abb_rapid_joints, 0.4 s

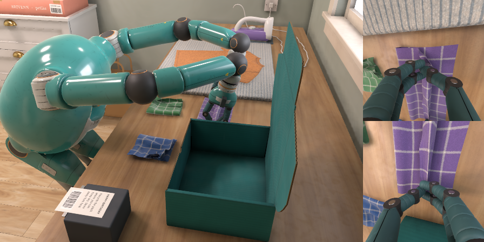R joints 136 42 -87 55 114 -102 38, 611 -88 793, -25 1 -97, 96 10 -25, 0, tips 0 -4 145, 12 1 146, -12 2 147. L joints 136 45 -89 58 -64 101 36, 611 109 794, -25 -2 -97, 96 -11 -25, 0, tips 0 2 144, 12 -5 147, -12 -1 145. Torso joints 229. Base. Camera 710 -1018 1382, -19 83 -53, 98 22 0
T_ROB_R: MoveAbsJ [135.5,41.9,-86.8,55.4,114.2,-102.0,38.1], vmax, fine, tool0;
T_ROB_R: g_MoveTo 0.0;
T_ROB_R: Set_thumb [0.0,-4.4,144.9];
T_ROB_R: Set_index [11.5,1.0,146.5];
T_ROB_R: Set_middle [-11.5,2.4,147.2];
T_ROB_L: MoveAbsJ [136.1,45.0,-89.2,57.5,-64.2,101.0,36.2], vmax, fine, tool0;
T_ROB_L: g_MoveTo 0.0;
T_ROB_L: Set_thumb [0.0,2.3,144.3];
T_ROB_L: Set_index [11.5,-5.0,146.7];
T_ROB_L: Set_middle [-11.5,-0.9,145.2];
Set_torso [229.5];
Set_base [0.0,0.0,0.0];

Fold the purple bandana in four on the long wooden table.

T_ROB_R: MoveAbsJ [135.2,41.9,-87.1,55.1,113.7,-102.2,38.2], vmax, fine, tool0;
T_ROB_R: g_MoveTo 0.2;
T_ROB_R: Set_thumb [0.0,24.4,125.4];
T_ROB_R: Set_index [11.5,-23.2,131.7];
T_ROB_R: Set_middle [-11.5,-23.2,132.2];
T_ROB_L: MoveAbsJ [135.9,45.1,-89.4,57.0,-64.4,101.0,36.6], vmax, fine, tool0;
T_ROB_L: Set_thumb [0.0,-25.2,125.1];
T_ROB_L: Set_index [11.5,18.7,133.3];
T_ROB_L: Set_middle [-11.5,19.9,132.5];
Set_base [-0.1,-0.1,0.0];
